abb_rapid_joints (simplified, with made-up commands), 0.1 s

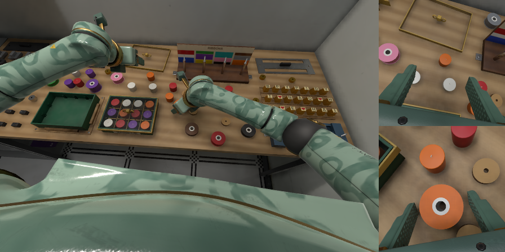R joints 54 7 -76 83 59 -73 -142, 471 96 27, 28 41 -87, 81 -59 -1, 72. L joints 53 57 -56 120 62 -91 -91, 531 281 182, 64 4 -77, 8 -100 1, 72. Torso joints 353. Base. Camera 122 9 568, 43 6 -90, 14 -99 0
T_ROB_R: MoveAbsJ [53.6,7.0,-76.2,82.5,59.2,-72.8,-141.7], v10, fine, tool0;
T_ROB_R: g_MoveTo 72.0;
T_ROB_L: MoveAbsJ [53.1,56.9,-55.9,119.8,61.6,-91.3,-91.4], v10, fine, tool0;
T_ROB_L: g_MoveTo 72.0;
Set_torso [353.2];
Set_base [0.0,0.0,0.0];

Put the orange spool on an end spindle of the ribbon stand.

T_ROB_R: MoveAbsJ [53.5,7.0,-76.3,82.7,58.9,-72.7,-141.6], v10, fine, tool0;
